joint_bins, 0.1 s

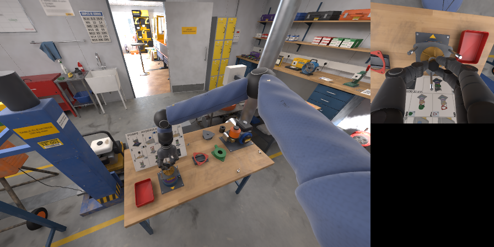R joints 95 9 -111 111 -68 -2 78, 580 112 188, -2 3 -100, -39 92 3, 13, tips 0 -19 176, 15 17 178, -15 16 178. Torso joints 880. Base. Camera 143 -3 887, 77 1 -63, 2 -100 0

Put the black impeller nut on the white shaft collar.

126 128 130 128 125 125 160 1 128 128 128 128 128 128 128 128 128 128 128 128 128
